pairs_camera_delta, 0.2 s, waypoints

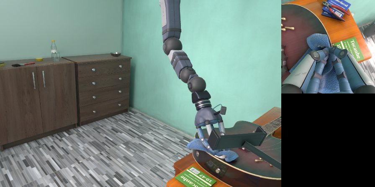R 279 200 776, 21 93 -31, -89 31 34, 0, tips 0 -5 149, 9 1 148, 4 10 148, -8 0 150. Base. Camera 1282, 5 -95 -32

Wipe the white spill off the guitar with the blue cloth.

position x=+5 y=+1 z=+0 rotation rx=+0.1 ry=+0.0 rz=+0.0 thumb thumb_x=+0 thumb_y=+34 thumb_z=-26 index index_x=-44 index_y=-1 index_z=-39 middle middle_x=-3 middle_y=-45 middle_z=-38 ring ring_x=+46 ring_y=+0 ring_z=-42 | base forward=+0 left=+0 turn_left=+0.0
